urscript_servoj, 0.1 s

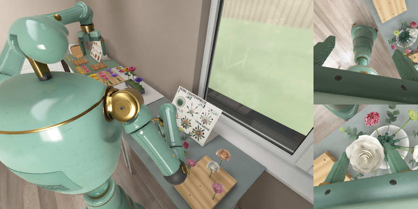R joints -24 32 14 132 93 -127 -53, 230 -327 1098, 6 22 -97, 92 37 13, 66. L joints 123 11 -104 64 163 -121 93, 486 69 1493, 0 0 -100, 0 -100 0, 110. Torso joints 605. Base. Camera -399 -400 1816, 79 10 -61, 11 -99 -3
servoj([-0.4251, 0.5586, 0.2499, 2.2995, 1.6278, -2.2092, -0.9218]) # right
rq_move(102) # right
servoj([2.1390, 0.1946, -1.8079, 1.1190, 2.8460, -2.1204, 1.6260]) # left
rq_move(0) # left
set_torso([0.605])
set_base([0.000, 0.000, 0.0000])

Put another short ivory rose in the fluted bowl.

servoj([-0.3489, 0.4418, 0.0515, 2.3147, 1.2667, -2.2084, -0.9116]) # right
rq_move(125) # right
set_base([0.000, 0.000, -0.0003])
